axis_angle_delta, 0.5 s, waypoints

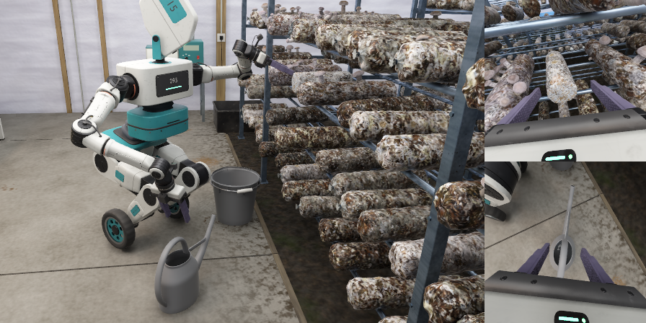R 429 -287 392, -6 37 -93, 99 17 0, 80. L 459 470 880, 68 61 -41, 67 -74 1, 128. Camera 1472 -1329 1205, -54 76 -37, 81 58 2

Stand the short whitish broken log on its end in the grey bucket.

right position: 0.0 0.0 0.0; rotation: 0.88 0.46 0.10 0.1
left position: -0.1 1.1 -0.8; rotation: 0.26 -0.09 0.96 7.4
